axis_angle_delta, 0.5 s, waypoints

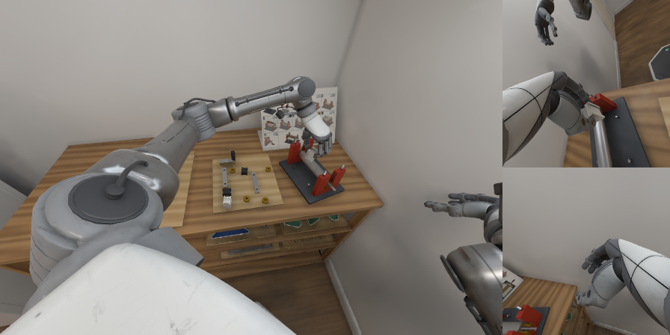R 588 -186 307, 50 50 -71, 70 -71 -1, 50, tips 13 18 134, 25 84 135, 6 84 136, -11 84 132. L 679 166 217, 16 -5 -99, 26 97 0, 24, tips 15 -31 134, 25 -71 135, 7 -71 135, -11 -69 131. Base. Head 36 47. Camera 121 48 689, 55 40 -73, 59 -81 0

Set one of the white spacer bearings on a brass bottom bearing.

right position: 0.0 -0.1 0.0; rotation: 0.41 -0.23 0.89 0.1; gripper: 5.0; thumb: 0.0 0.0 0.0; index: 0.0 0.0 0.0; middle: 0.0 0.0 0.0; ring: 0.0 0.0 0.0
left position: 1.4 -9.2 -1.5; rotation: 0.02 0.00 -1.00 16.4; gripper: 0.9; thumb: 0.1 -2.1 -0.7; index: -0.1 1.1 -0.3; middle: 0.0 0.6 -0.2; ring: 0.0 0.5 -0.2
base: 0.0 0.0 0.0
head: -0.1 0.0
